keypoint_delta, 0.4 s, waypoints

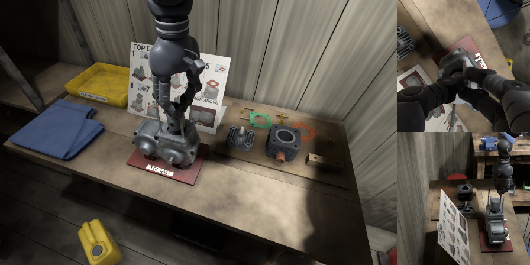R -50 323 386, -1 100 0, -81 -1 -59, 0, tips 0 -9 176, 15 10 179, -15 2 175. Base. Camera 606, 0 74 68, 100 0 0

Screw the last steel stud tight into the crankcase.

R506500501504500483497500514t500516491i500483492m500493496 B500500500
